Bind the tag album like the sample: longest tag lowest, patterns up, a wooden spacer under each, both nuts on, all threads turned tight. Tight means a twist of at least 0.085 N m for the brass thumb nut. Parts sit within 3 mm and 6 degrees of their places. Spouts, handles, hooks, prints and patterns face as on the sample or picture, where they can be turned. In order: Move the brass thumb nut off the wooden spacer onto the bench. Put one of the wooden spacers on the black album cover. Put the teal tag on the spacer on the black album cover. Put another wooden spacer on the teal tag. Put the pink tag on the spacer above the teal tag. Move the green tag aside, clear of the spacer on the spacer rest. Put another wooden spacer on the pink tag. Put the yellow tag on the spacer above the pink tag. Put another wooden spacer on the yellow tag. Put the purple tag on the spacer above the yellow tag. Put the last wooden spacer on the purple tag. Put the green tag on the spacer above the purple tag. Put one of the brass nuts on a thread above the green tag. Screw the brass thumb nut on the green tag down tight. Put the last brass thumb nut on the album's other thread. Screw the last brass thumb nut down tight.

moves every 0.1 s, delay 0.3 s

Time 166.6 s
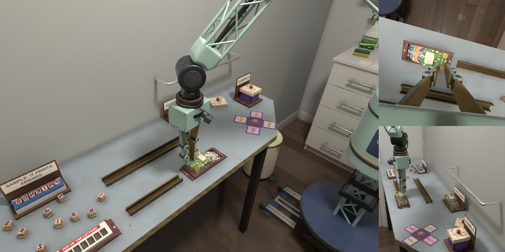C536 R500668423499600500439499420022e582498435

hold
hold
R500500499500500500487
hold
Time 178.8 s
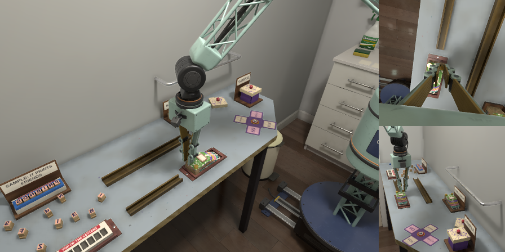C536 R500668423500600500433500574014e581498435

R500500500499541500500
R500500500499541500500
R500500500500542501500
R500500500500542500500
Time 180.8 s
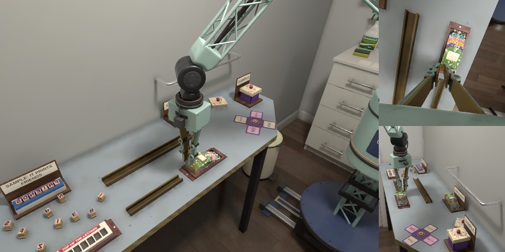C536 R500668423499600500567501426014e581498435

hold
R500500500500502500500
hold
hold
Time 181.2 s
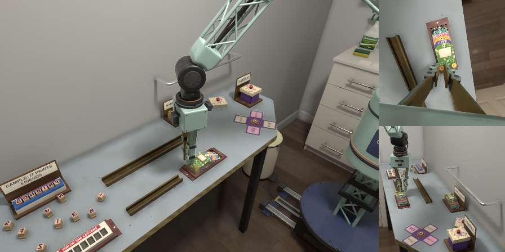C536 R500668423500600500533500406014e581498435

R500500500500500500510
R500500500500500500507
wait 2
R500500500500499501500
R500500500500486500500
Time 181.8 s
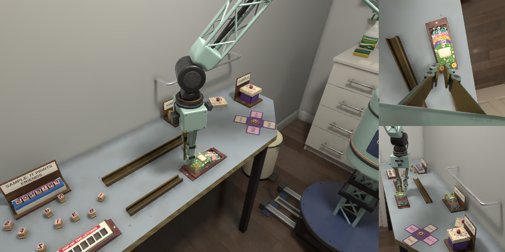C536 R500668423500600500533500406022e581498435

R501500500500470500500
R500500500500461500500
R500500500500459500500
R500500500501458500500
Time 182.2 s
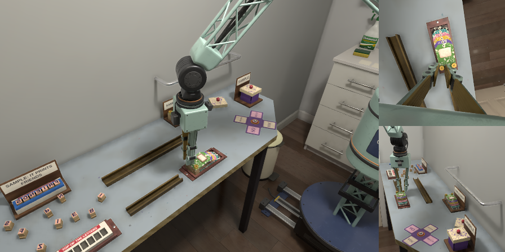C536 R500668423499600500540500408022e581498435

R500501500501458500500
R500500500500458500500
R500500500500459500500
R500500500500459500500
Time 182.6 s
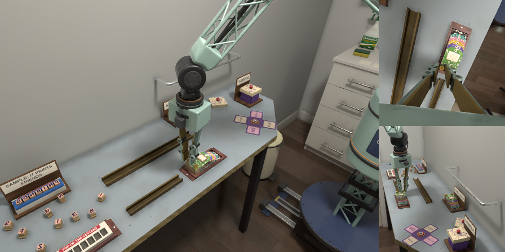C536 R500669423499600500584501446022e581498435

R500500499500458500500
R500500500500458500500
R500500500501459500500
R500500500501459500500
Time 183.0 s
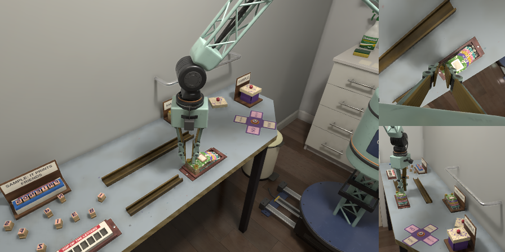C536 R500668423499600500599501513022e581498435

R500500500500459500500
R500500500500459500500
R500500500500459500500
R500500500500458500500
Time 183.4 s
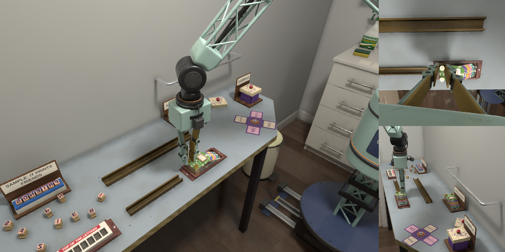C536 R500669423499600500574500567022e581498435

R500500501500458500500
R500500500501459500500
R500500500501459500500
R500500500500458500500
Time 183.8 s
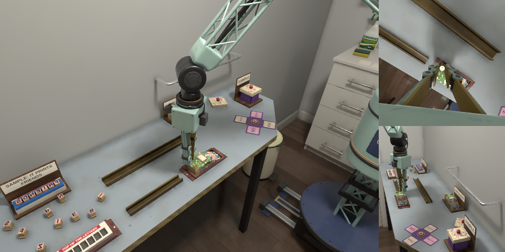C536 R500669423499600500522500598022e581498435

R500500500500458500500
R500500500500459500500
R500500500501459500500
R500500500500459500500
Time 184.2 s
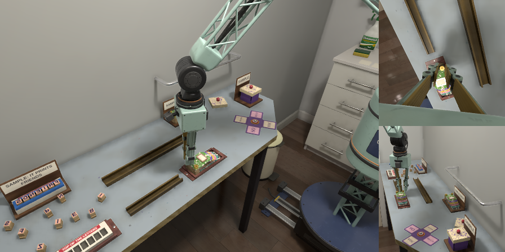C536 R500668423499600500461500592022e581498435

R500500499500458500500
R500500500500458500500
R500500500500459500500
R500500500500459500500
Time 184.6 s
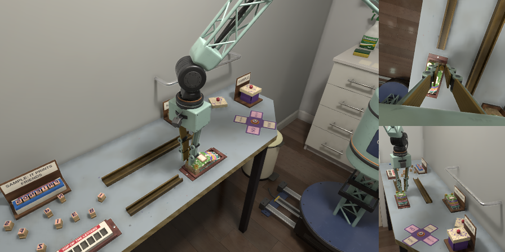C536 R500669423500600500416500554022e581498435

R500500500501458500500
R500500500501459501500
R500500500500459500500
R500500501500459500500
